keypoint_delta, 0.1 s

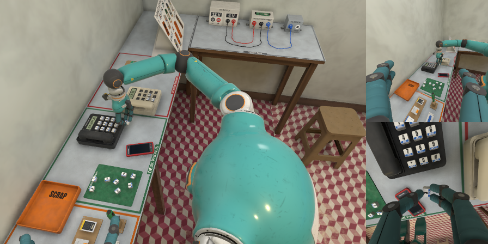R -249 782 654, 1 100 0, 35 0 94, 11, tips 0 -15 146, 12 14 147, -12 13 147. L -199 457 110, -31 17 93, 95 14 29, 126, tips 0 75 145, 12 -74 147, -12 -74 147. Base. Camera 879, 0 77 64, 100 0 0

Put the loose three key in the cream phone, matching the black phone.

R509500576497500517503500487t500505498i500496499m500496499 L500500500 B500500500
